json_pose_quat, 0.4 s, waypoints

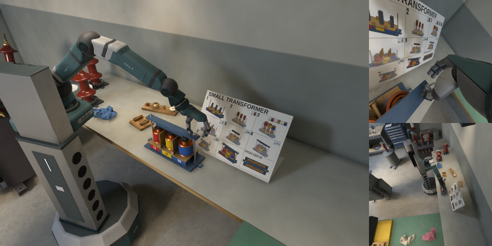R 70 -691 186, 0 0 -100, -1 -100 0, 45, tips 8 16 124, 21 76 125, 5 76 125. Base. Camera -731 -926 814, 77 28 -57, 32 -95 -4
{"arm": {"position": [0.070, -0.691, 0.186], "rotation": [0.000, -1.000, 0.003, 0.000], "gripper": 0.045, "thumb": [0.008, 0.016, 0.124], "index": [0.021, 0.076, 0.125], "middle": [0.005, 0.076, 0.125]}, "base": [0.000, 0.000, 0.000]}

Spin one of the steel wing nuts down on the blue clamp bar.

{"arm": {"position": [0.074, -0.716, 0.185], "rotation": [-0.001, -1.000, 0.000, 0.000], "gripper": 0.036, "thumb": [0.017, 0.017, 0.125], "middle": [0.004, 0.076, 0.125]}, "base": [0.000, 0.000, 0.001]}
